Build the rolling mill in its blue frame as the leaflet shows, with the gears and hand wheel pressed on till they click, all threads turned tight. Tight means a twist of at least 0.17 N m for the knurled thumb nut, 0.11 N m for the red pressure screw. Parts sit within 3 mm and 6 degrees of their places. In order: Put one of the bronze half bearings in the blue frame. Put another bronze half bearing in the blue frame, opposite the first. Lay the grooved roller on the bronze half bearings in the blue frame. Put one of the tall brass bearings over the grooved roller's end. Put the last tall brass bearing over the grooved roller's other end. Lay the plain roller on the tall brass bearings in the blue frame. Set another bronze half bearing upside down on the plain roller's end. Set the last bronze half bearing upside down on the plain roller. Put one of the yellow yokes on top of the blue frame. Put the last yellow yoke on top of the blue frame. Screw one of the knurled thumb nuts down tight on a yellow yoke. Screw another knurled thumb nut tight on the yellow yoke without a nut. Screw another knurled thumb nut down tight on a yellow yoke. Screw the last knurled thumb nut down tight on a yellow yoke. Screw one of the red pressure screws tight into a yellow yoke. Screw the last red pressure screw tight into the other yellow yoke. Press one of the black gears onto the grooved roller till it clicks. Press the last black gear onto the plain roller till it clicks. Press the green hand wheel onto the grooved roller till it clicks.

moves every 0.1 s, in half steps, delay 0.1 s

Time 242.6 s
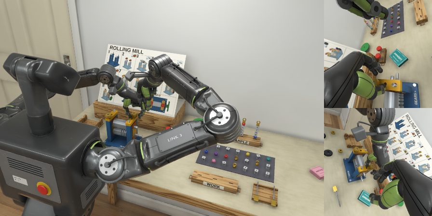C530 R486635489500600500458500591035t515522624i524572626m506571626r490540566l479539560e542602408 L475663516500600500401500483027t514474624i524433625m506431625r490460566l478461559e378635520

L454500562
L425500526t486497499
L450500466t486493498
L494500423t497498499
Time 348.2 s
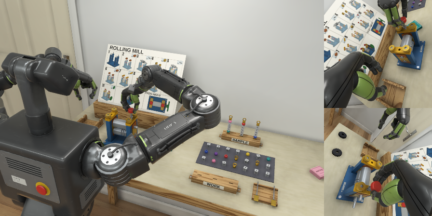C530 R469656514501600504418498557020t515530624i523565624m506565625r490543556l478542551e536613441 L418650533501600500409501458035t515478624i524429625m506428625r490460566l479461559e326632509

R501504498
R499504498
R499504498
R501506498
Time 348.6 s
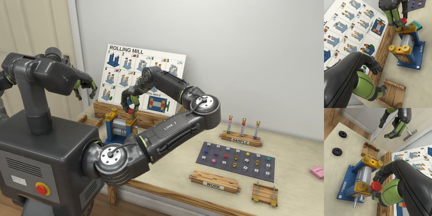C530 R469657514501600504418498557020t515530624i523565624m506565625r490543556l478542551e537613441 L418650533501600500409501458035t515478624i524429625m506428625r490460566l479461559e326632509

R501498498
hold
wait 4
Rt501514497i499492498m500494498
Rt500505499i500497499m500498499
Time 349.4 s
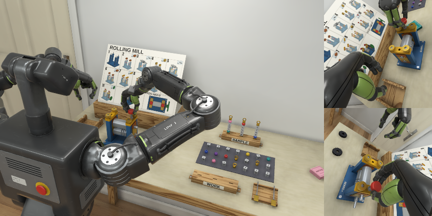C530 R469657514501600504418498557021t515529624i524565625m506566625r490543556l478542551e537613441 L417650533501600500409501458035t515478624i524429625m506428625r490460566l479461559e326632509

Rt500499500i500501500m500501500
Rt500497500i500503500m500503500
Ri500503500m500503500
hold
Rt500498500i499500500r500499502l500499501
Rt500498500i500500501r500498504l501498504
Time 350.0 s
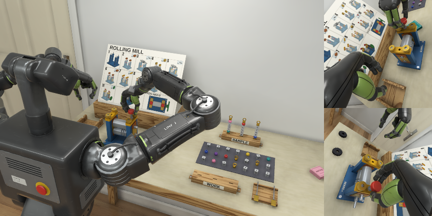C530 R469657514501600504418498557027t515527624i524568625m506569625r490543556l478542551e537613441 L418650533501600500409501458035t515478624i524429625m506428625r490460566l479461559e326632509

R500498494i500501500r500499503l501497504
R503500470498500501500t500498500r500499506l501499505
R509500455495500503500i500501500
R531500493495500503500r500499504l501500502
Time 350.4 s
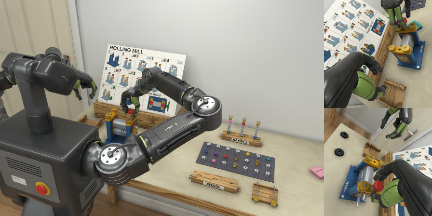C530 R469657511500600503418498557033t514524624i523569625m506575627r490541562l478539556e538614439 L417650533501600500409501458035t515478624i524429625m506428625r490460566l479461559e326632509

R548500543m500491498r500500502l500500502
R513502567m499486497r500500502e475504549
R468502557i498491499m500488497l500500502e462488557
R435500501i499494499m500499499e474478530
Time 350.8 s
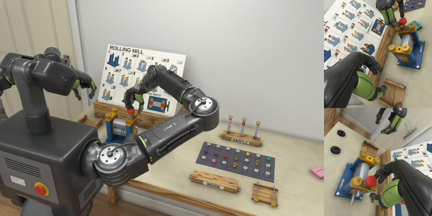C530 R472658519499600501418498557031t514524624i524571626m506568625r490540565l478539558e536616442 L417650533501600500409501458035t515478624i524429625m506428625r490460566l479461559e326632509

R437496446i500499500m500502501e499478489
R486496421t505503500m500503501e526494454
R535496431t516510501i500501500e536512442
R567496493t507507500e524520468
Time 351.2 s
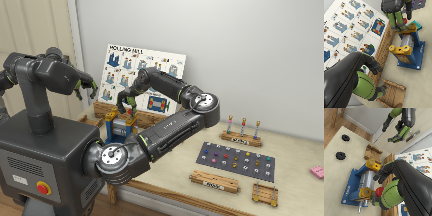C530 R466658510499600502418499557033t513521624i524569625m506569625r490540565l478539559e536612442 L418650533501600500409501458035t515478624i524429625m506428625r490460566l479461559e326632509

R562500552t501501500e498518514
R521504577m498490498e475504549
R473504563m498487497e464494558
R437500502i499495499m500497499e476482530
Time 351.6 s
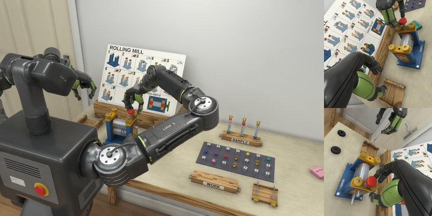C530 R472658519499600501418498557032t516524624i524572625m506570625r490540565l478539559e536615442 L417650533501600500409501458035t515478624i524429625m506428625r490460566l479461559e326632509

R438496444i500499500m500501500e498480491
R487494419e524492455
R534496429t515510501e537510440
R567498493e524520468
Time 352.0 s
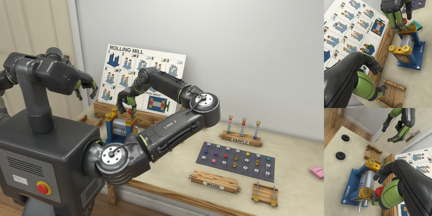C530 R466658510499600502418499557034t513521625i524570625m506570625r490540566l478539559e536612442 L418650533501600500409501458035t515478624i524429625m506428625r490460566l479461559e326632509

R562502552t501502500e498518514
R520504579t499500500m498490498e474508551
R470504564m499487498e464494558
R437500502t499499500m500497500e474480532
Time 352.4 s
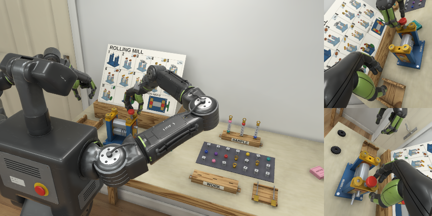C530 R472658519499600501418498557032t516525625i524572626m506570625r490540566l478539559e536615442 L417650533501600500409501458035t515478624i524429625m506428625r490460566l479461559e326632509

R438496442m500501500r500500501e499476489
R487494419e527492452
R534496429t515509500m500501500e537510440
R567500493e522520469
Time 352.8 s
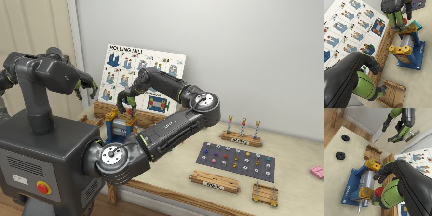C530 R466658510499600502418498557034t513521625i524570625m506570625r490540566l478539559e536612442 L418650533501600500409501458035t515478624i524429625m506428625r490460566l479461559e326632509

R561500554t501502500e497518516
R520502579t499500500m498490498e474506551
R472504565m498487497e464492558
R437502502i498495499m499497499e477482529
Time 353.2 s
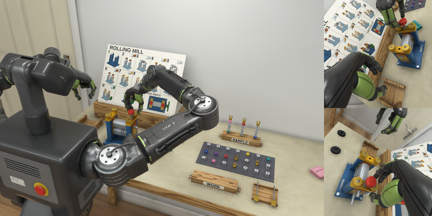C530 R472658519499600501418498557032t515524624i524571625m507570625r490540566l478539559e536615442 L417650533501600500409501458035t515478624i524429625m506428625r490460566l479461559e326632509

R438496442i500499500m500501500e499478489
R485494418
R534494429t516508501
R566496495t507506500
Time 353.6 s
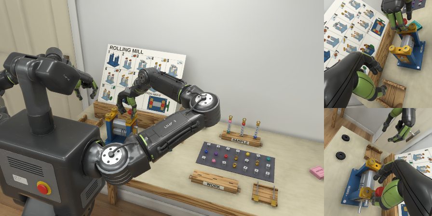C530 R466658510499600502418498557034t513521624i524570625m506570625r490540566l478539559e536612442 L418650533501600500409501458035t515478624i524429625m506428625r490460566l479461559e326632509

R562502552t501502500
R520504579t499500500m498490498e475504549
R472504565m498487497e462486557
R437500502i498495499m499497500e475476528
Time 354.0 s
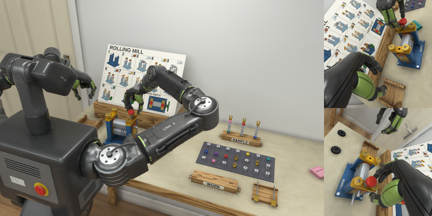C530 R472658519499600501418498557032t516524624i525572626m507570625r490540566l478539559e536615442 L417650533501600500409501458035t515478624i524429625m506428625r490460566l479461559e326632509

R438496442i499499500e499478489
R485496418t504502500m500502501e524492455
R533496431t514509501e536512442
R566498495e524522470
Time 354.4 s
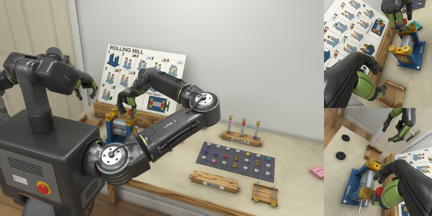C530 R466658510499600502418498557034t513521624i523570625m506569625r490540566l478539559e536611442 L418650533501600500409501458035t515478624i524429625m506428625r490460566l479461559e326632509

R562500552t501502500e498516514
R519504577t499500500m498489498
R471504562m499487497
R437500502i499495499m500497499
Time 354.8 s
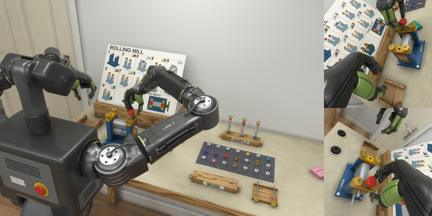C530 R472658519499600501418498557032t515524625i524571626m506570626r490540566l478539559e536614442 L417651533501600500409501458035t515478624i524429625m506428625r490460566l479461559e326632509

R438496448i500499500m500501500
R484494447e511490476
R524494476t515509500e515502477
R531498501t510511499
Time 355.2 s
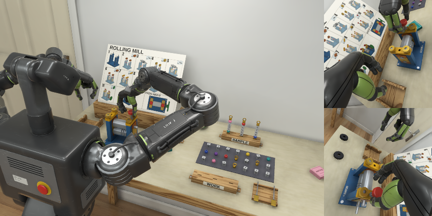C530 R466658513499600502418498557035t512519625i524570626m506569625r490540566l478539559e535612443 L418650533501600500409501459035t515478624i524429625m506428625r490460566l479461559e326632509

R515502505t502503500
Rt499500500
hold
Rt498499500
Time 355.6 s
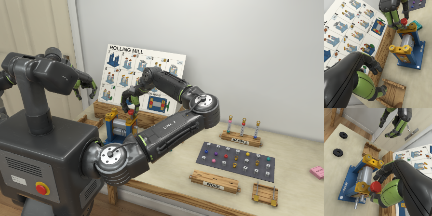C530 R469658514499600501418498557030t516525624i524570626m506570625r490540566l478539559e536613442 L417651533501600500409501458035t515478624i524429625m506428625r490460566l479461559e326632509

Rt499499500
R499496496
hold
hold
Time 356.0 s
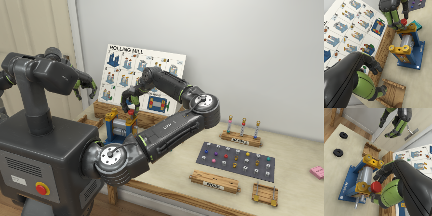C530 R469658514499600502418498557031t515524624i524570626m506570625r490540566l478539559e536613442 L417650533501600500409501458035t515478624i524429625m506428625r490460566l479461559e326632509

hold
hold
R503498468
R511498451
R533498489
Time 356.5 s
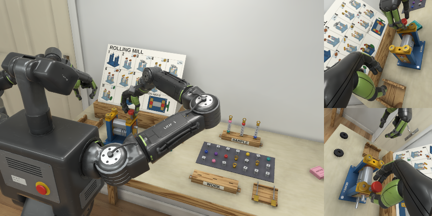C530 R469658512499600501418498557032t515524624i524570626m506572626r490540566l478539559e537613440 L417650533501600500409501458035t515478624i524429625m506428625r490460566l479461559e326632509

R548500543m500492498
R515500569m499486497e472502550
R470500560m500487497e462488557
R435500499i499495499m500498500e474478530
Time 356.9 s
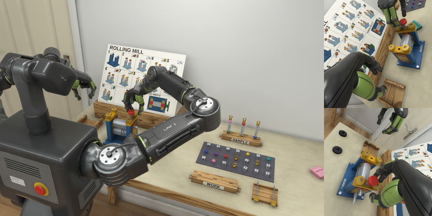C530 R473658517499600501418498557034t515524624i525574626m506571625r490540566l478539559e536615442 L417650533501600500409501458035t515478624i524429625m506428625r490460566l479461559e326632509

R438498444m500502500e499478489
R486496421i500500499m500503501e524492455
R535498431t515510501i500501500e537510440
R569498493
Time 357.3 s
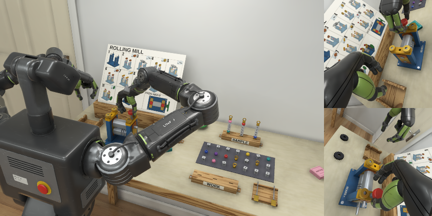C530 R465658511499600501418499557036t511518625i524569625m506569625r490540566l478539559e536611442 L418651533501600500409500459035t515478624i524429625m506428625r490460566l479461559e326632509

R564502552t501502500
R518504579t499500500m498490498
R471504562i498493499m498487497e462490557
R435500499m500497499e475476528
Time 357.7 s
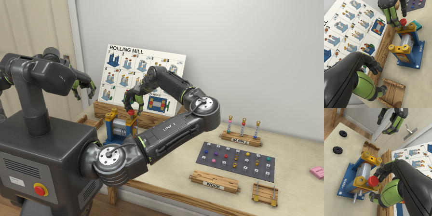C530 R473658517499600502418498557034t516524625i525574626m507572626r490540566l478539559e536615442 L417650533501600500409501458035t515478624i524429625m506428625r490460566l479461559e326632509

R438494442i500499500m500501500e499476489
R487494419e524492455
R533496431t515510500e537512440
R566498495t505506499e524522470
